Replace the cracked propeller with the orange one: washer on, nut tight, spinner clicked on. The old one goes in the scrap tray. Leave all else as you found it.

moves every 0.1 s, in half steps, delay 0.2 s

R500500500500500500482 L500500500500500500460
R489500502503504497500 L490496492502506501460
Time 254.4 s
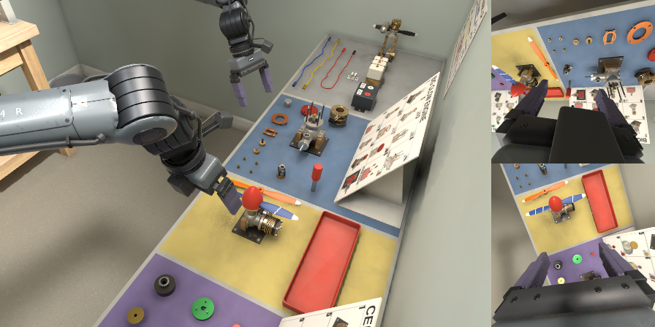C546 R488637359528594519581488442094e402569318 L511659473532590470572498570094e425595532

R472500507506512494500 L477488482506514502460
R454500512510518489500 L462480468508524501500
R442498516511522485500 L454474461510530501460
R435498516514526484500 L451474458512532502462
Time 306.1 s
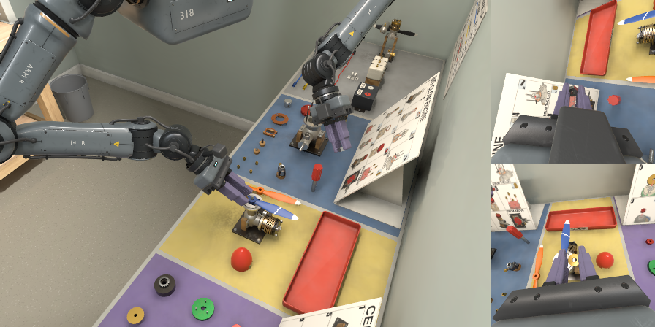C546 R501675387576561478472500404023e381610372 L566662422530565430433567532016e603574506

R461564459
R479584476
R492590491
R498588499
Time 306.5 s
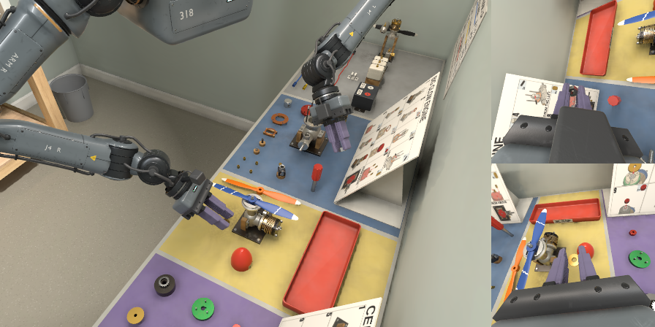C546 R492688377576561478472500404023e378606371 L566662422531565430433567532016e603574506

R499576502
R499562502
R498544499
R500530500
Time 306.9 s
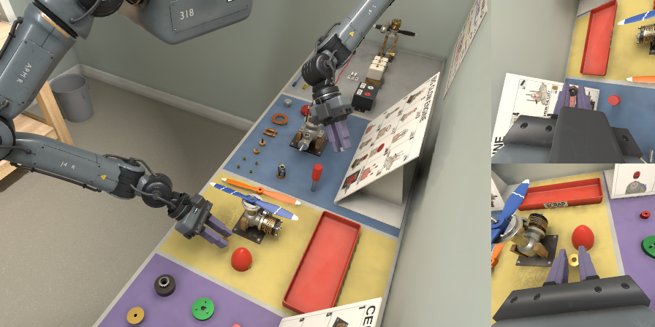C546 R492705377576561478472500404023e382615376 L566662422531565430433567532016e603574506

R500516500
hold
hold
hold
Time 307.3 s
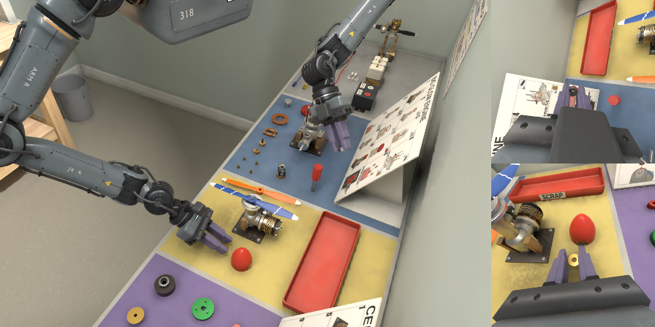C546 R492709377576561478472500404023e384618377 L566662422531565430433567532016e603574506

hold
R499500497
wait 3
R500500500500500500516
hold
hold
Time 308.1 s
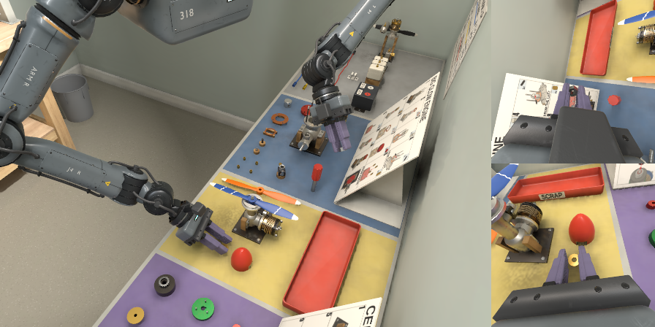C546 R492709377576561478472500404023e384618377 L566662422531565430433567532016e603574506

hold
R500498500
R500480500
R500460500
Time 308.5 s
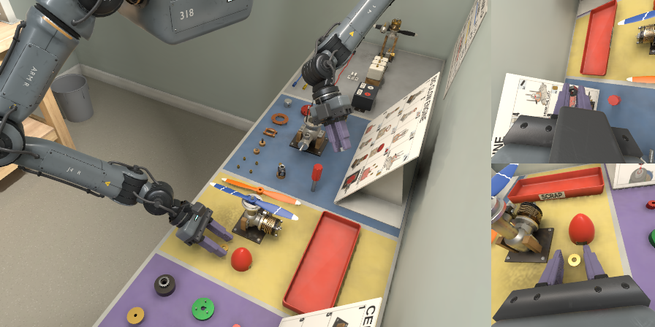C546 R492709377576561478472500404039e384617377 L566662422531565430433567532016e603574506

R500440500500504500500
R500426500501506503500
R498412499501506503500
R501406498500506500500
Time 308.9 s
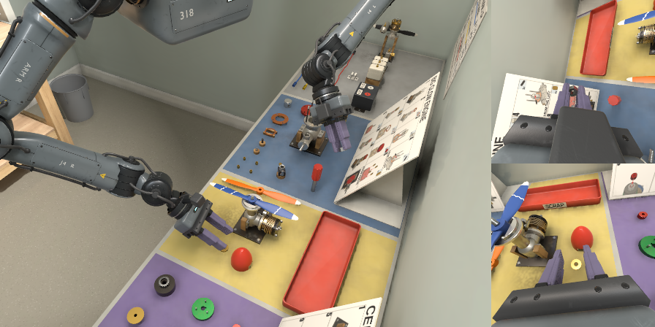C546 R492697377575562476469500405039e380611374 L566662422530565430433567532016e603574506

R511410510500508500500
R525422527500508500500
R542450550500508500500e521544513
R554480565500508500500
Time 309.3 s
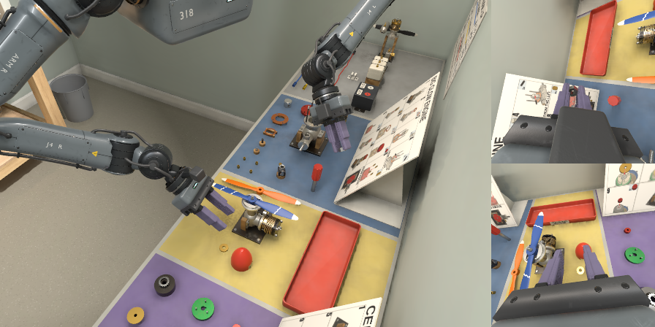C546 R494677380573563472464500407039e377605372 L566662422531565430433567532016e603574506

R556496565500506500500
R547502556500506500500
R533506541
R524508529500502500500
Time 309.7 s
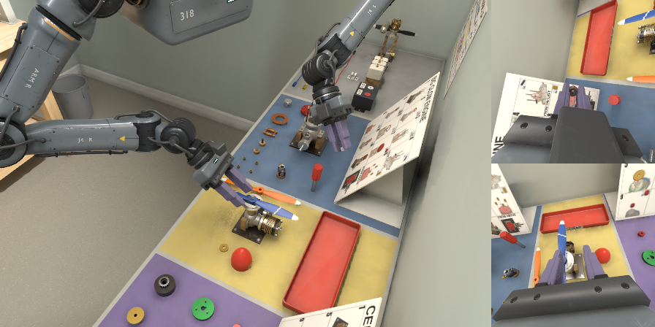C546 R505675393571563469460500409039e386623381 L566662422531565430433567532016e603574506

R513506513
hold
hold
hold
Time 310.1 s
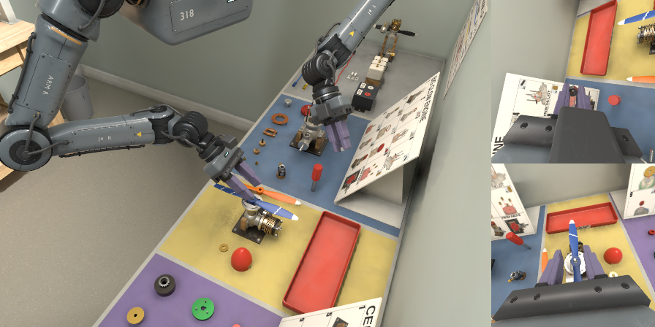C546 R509676397571563468459500409039e390628385 L566662422530565430433567532016e603574506

R504514499
R509528499
R509530499
R504526499500500500461
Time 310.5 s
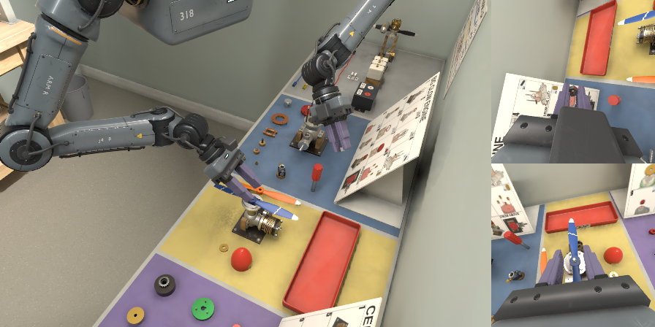C546 R509679397571563468459500409039e390629386 L566662422531565430433567532016e603574506

R501516498
hold
hold
R500500500
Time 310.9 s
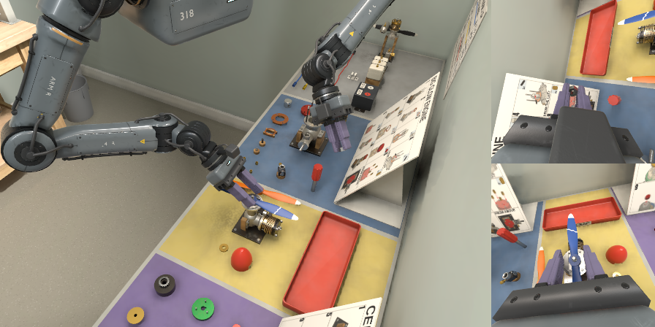C546 R510683397571563468459500409033e391630386 L566662422531565430433567532016e603574506

hold
hold
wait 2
R500490500
R500478500
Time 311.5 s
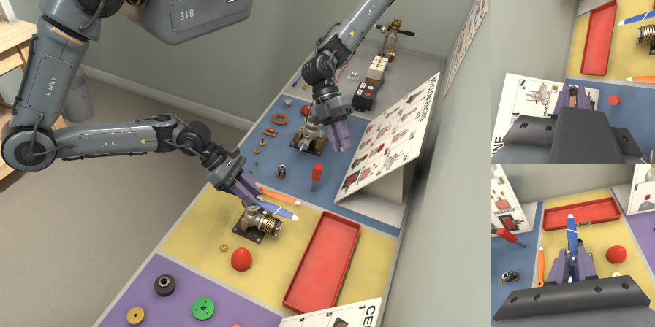C546 R510683396571563468459500409022e391630386 L566662422531565430433567532016e603574506

R500468500
R504464499
R521470488500492500500
R541478478500482500500
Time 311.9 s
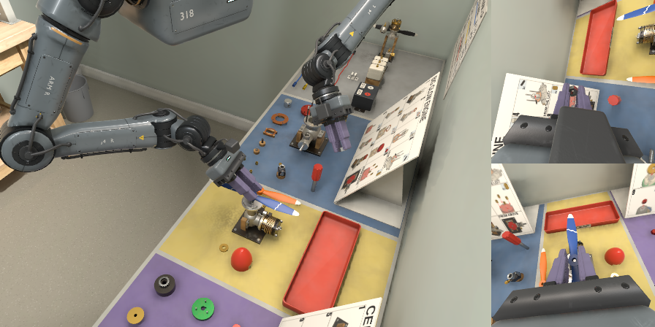C546 R510676397571563468459500409022e391629385 L566662422530565430433567532016e603574506

R555486468500470500500
R560494465500464500500
R559500463502462501500
R559502463502460501500
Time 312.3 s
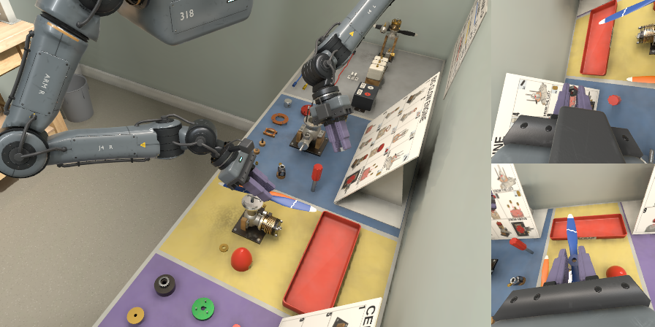C546 R522673390576562481477499403022e395622373 L566662422531564430433567532016e603574506

R559502463501460503500
R559502463501460503500
R559500463500460500500
R560500461500462500500
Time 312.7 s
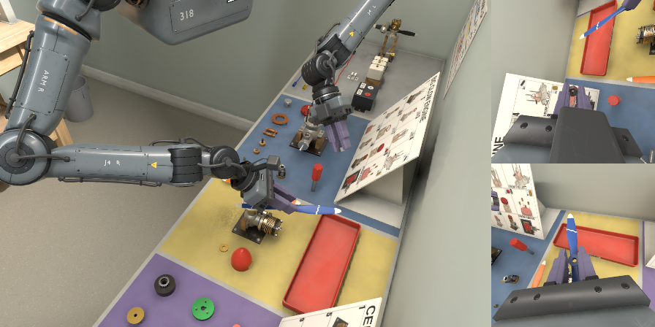C546 R535674382577563505507499400022e406618363 L566662422531565430433567532016e603574506

R559504463501462503500
R556510464499462502500
R551524469500462500500
R542542474500462500500
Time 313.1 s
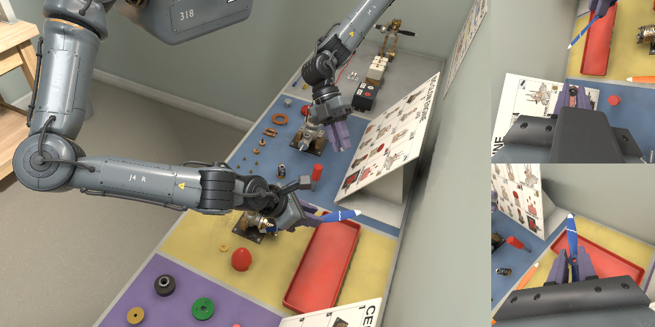C546 R548675374573563527535500406022e424615357 L566662422531564430433567532016e603574506

R529558484500462500500
R515568492500462500500
R503574499500464500500
R497576503499464502500e610476525
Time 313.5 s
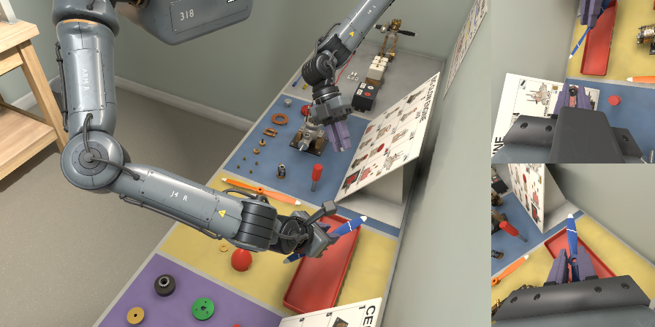C546 R554687371562563548561500421022e445612357 L566662422531565430433567532016e603574506

R495574503499470502500e612478536
R497564497498478499500e601492551
R497550497498488499500e566504548
R499534497e533510532
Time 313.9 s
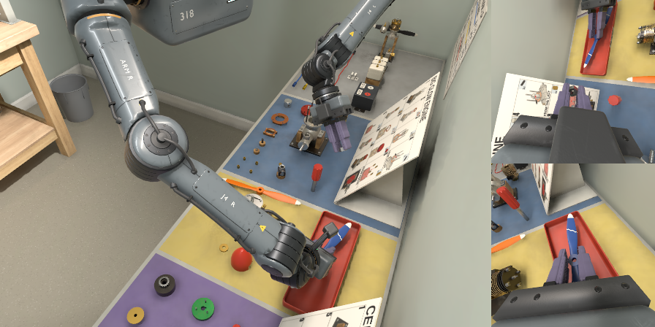C546 R554702371549562561578500437022e469609366 L566662422531565430433567532016e603574506

R499518497
R498508499
hold
hold
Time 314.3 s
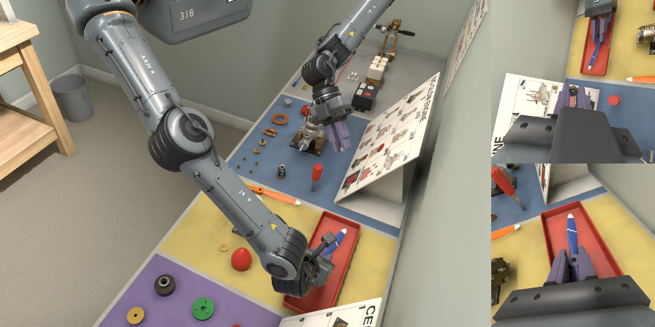C546 R554707371548563561579500438022e473611370 L566662422530565430433567532016e603574506

R500500500500500500518
hold
hold
hold
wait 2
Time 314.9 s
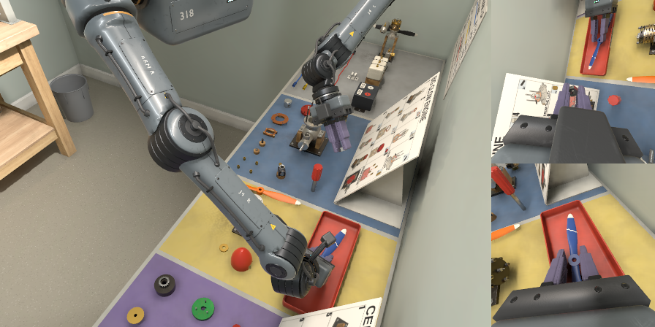C546 R554707371548563561579500438040e473611370 L566662422531565430433567532016e603574506

R500498500
R500480500
R500458500499502502500e455472445
R501438498499510502500
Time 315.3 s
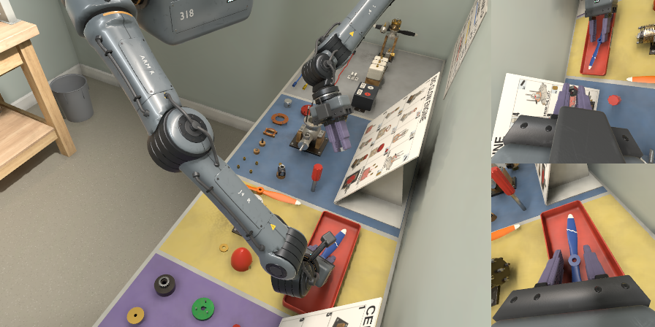C546 R554705371548563561579500438040e472610368 L566662422531565430433567532016e603574506

R499424502501520498500
R490422516501524498500
R482426530503526499500
R473442550503528499500
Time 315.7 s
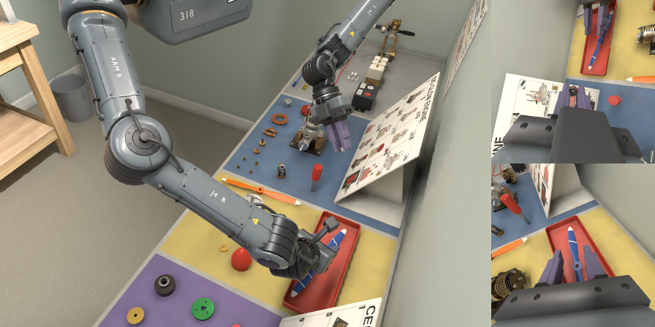C546 R553690372555563554570499429040e452605354 L566662422530565430433567532016e603574506

R460466569501530498500
R449486582501532496500
R446496585503532497500
R448498584503532499500
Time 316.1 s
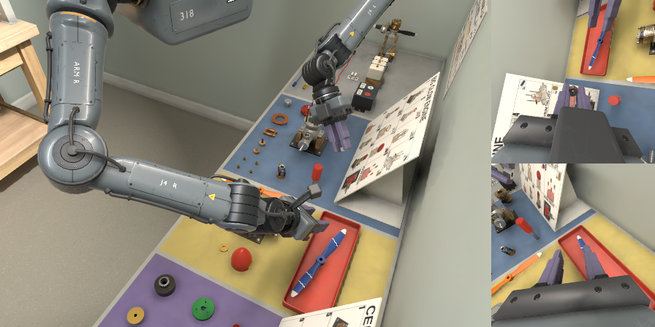C546 R545681385567563540551499414040e428608352 L566662422530565430433567532016e603574506

R449498582501532498500
R447500581501532498500
R447500581501532498500
R447502581501532496500
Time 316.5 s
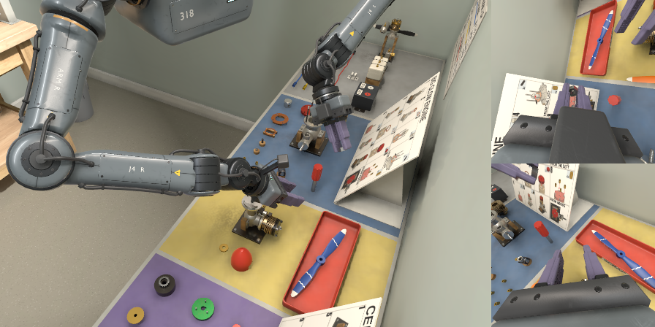C546 R533681403576562522529499404040e413615358 L566662422530565430433566532016e603574506

R447502581501532496500e464548557
R450518574501532498500
R455540563499532497500
R465560547498530499500
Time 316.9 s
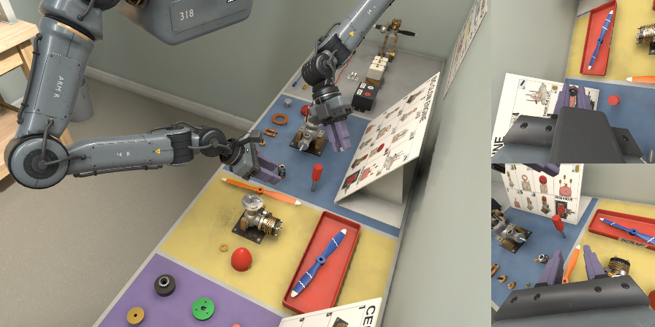C546 R521682420580560504505500400040e405625371 L566662422530565430433567532016e603574506

R480568527498526499500
R493562508499518497500
R500548500499510497500
R501530498500504500500
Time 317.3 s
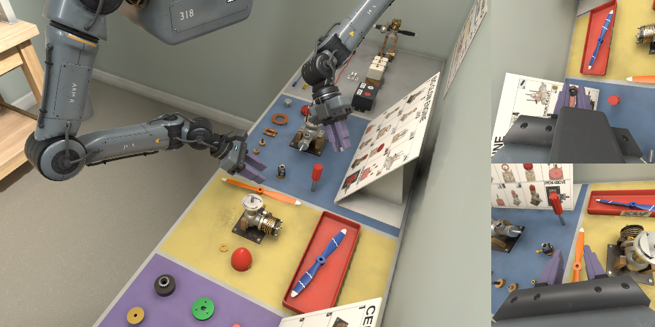C546 R516696427579560489486500401040e405636387 L566662422531565430433567532016e603574506

hold
R500502500
hold
hold
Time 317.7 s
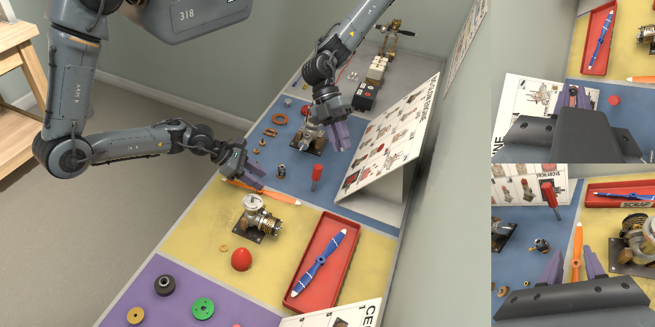C546 R516700427579560487484500401040e405637388 L566662422530565430433567532016e603574506

hold
R503518499
R506534500500498500500
R506536500
R502530501
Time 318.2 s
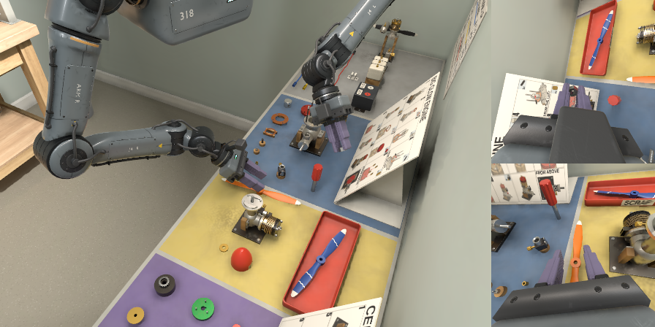C546 R516703427579560488485500401040e406638389 L566662422531565430433567532016e603574506

R500520500
hold
R500500500
R500498500500500500461
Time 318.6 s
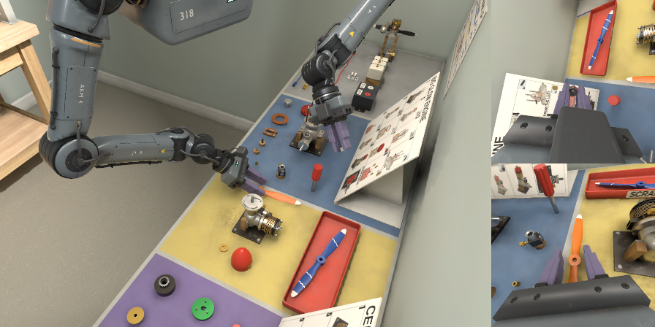C546 R517708427579560488485500401040e408638390 L566662422531565430433567532016e603574506

hold
R500500500
hold
hold
hold
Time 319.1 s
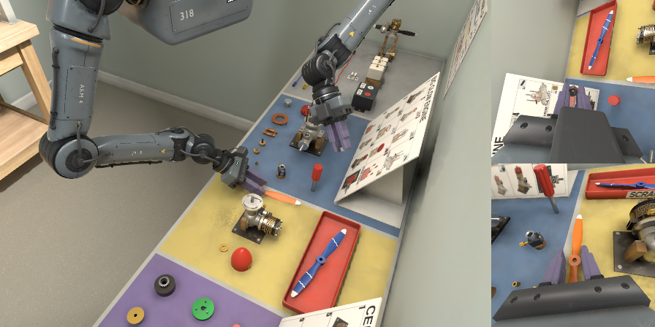C546 R517708427579560488485500401022e408638390 L566662422531565430433567532016e603574506

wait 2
R500480500
R500458500
R499438497500502500500
R499422497500504500500
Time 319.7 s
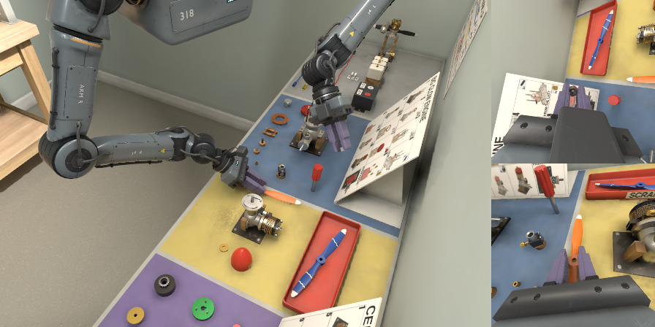C546 R517704427579560488485500401022e407638389 L566662422530565430433567532016e603574506

R499410497500504500500
R499406489498506499500
R494414466
R490430444500506500500e479468455
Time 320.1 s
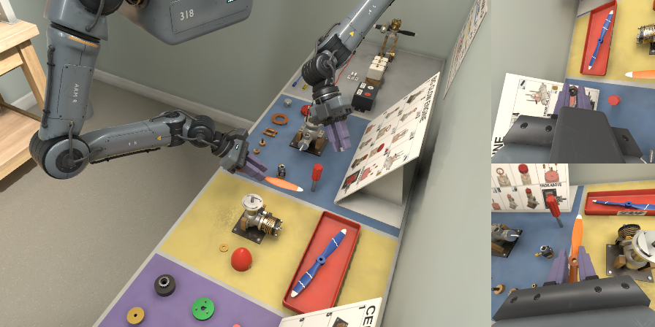C546 R516687426579560486483500402022e403636387 L566662422530565430433567532016e603574506

R483456420501506498500
R481480411501504498500
R482496416500504500500
R485502425500504500500
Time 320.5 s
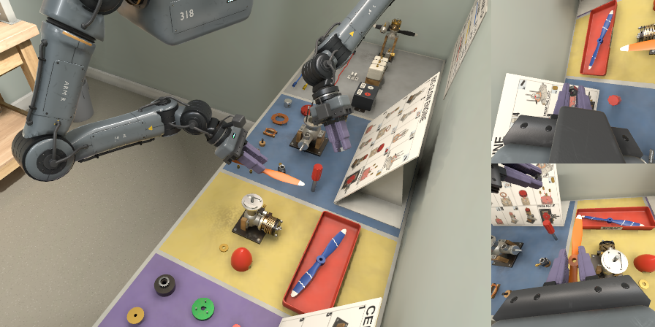C546 R514674413578560483479500402022e397626375 L566662422530565430433567532016e603574506

R488510447
R491514463
R496508482
hold
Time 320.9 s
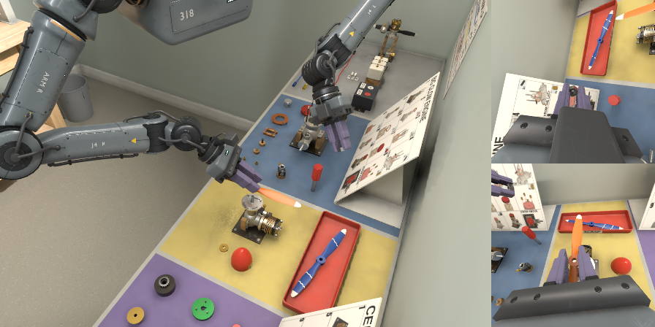C546 R510675398578560481477500403022e393617369 L566662422530565430433567532016e603574506

hold
hold
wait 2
R501500503
hold
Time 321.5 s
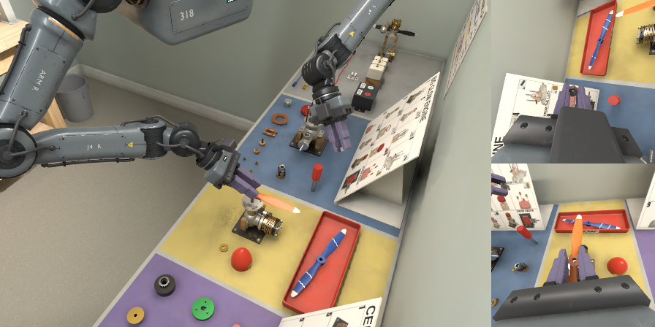C546 R510676397578560481477500403022e393616369 L566662422531565430433567532016e603574506

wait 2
R500502500
R499504497
R499506497
R499508497
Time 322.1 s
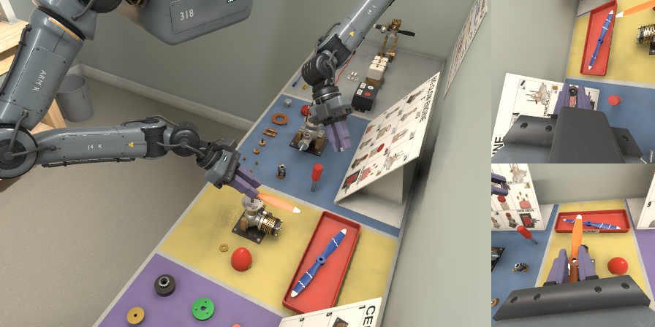C546 R510676397578560481476500403022e393617369 L566662422531565430433567532016e603574506

R500508500
R500510500
R500510500
R500510500
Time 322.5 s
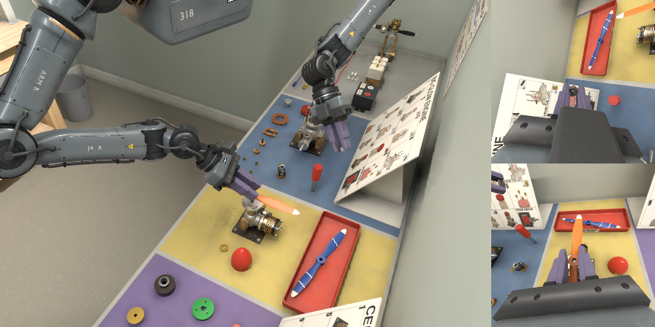C546 R510677397578560481477500403022e393617369 L566662422531565430433567532016e603574506

R500510500
R500510500
R500510500
R500510500
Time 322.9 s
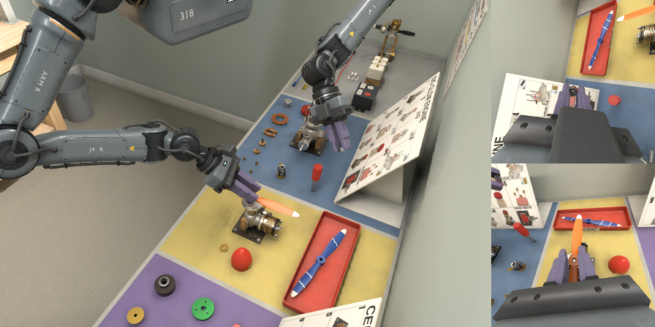C546 R510680397578560481477500403022e393618369 L566662422531565430433567532016e603574506

R500510500
R500510500
R500508500
hold
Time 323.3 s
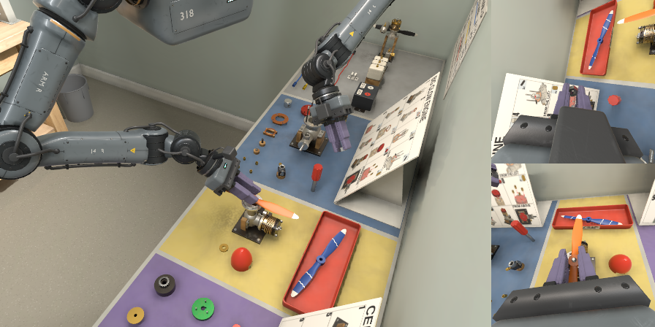C546 R510682397578560481477500403022e394619370 L566662422531565430433567532016e603574506

hold
R500502500500500500517
hold
hold
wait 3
